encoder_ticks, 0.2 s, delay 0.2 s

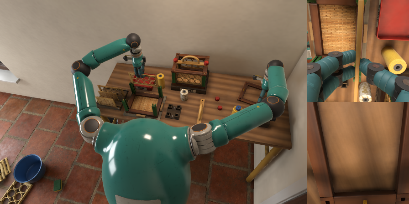R joints 79 86 -67 57 101 -80 14, 511 -604 38, -1 0 -100, 91 -41 0, 126, tips 0 -101 126, 12 102 129, -12 102 129. L joints 118 54 -67 94 -74 101 60, 492 96 231, -2 -1 -100, 99 -15 -2, 0, tips 0 8 145, 12 -8 146, -12 -8 146. Torso joints 414. Base. Camera -303 -187 1106, 56 18 -81, 13 -98 -13
2942,3031,1284,2701,3195,1141,2204,126,0,-101,126,12,102,129,-12,102,129,3388,2666,1282,3122,1202,3196,2734,0,0,8,145,12,-8,146,-12,-8,146,414,0,0,2048

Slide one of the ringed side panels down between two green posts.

2942,3031,1284,2701,3195,1141,2204,126,0,-101,126,12,101,128,-12,101,128,3381,2667,1280,3128,1196,3190,2736,0,0,-11,134,12,7,138,-12,7,139,414,0,0,2048
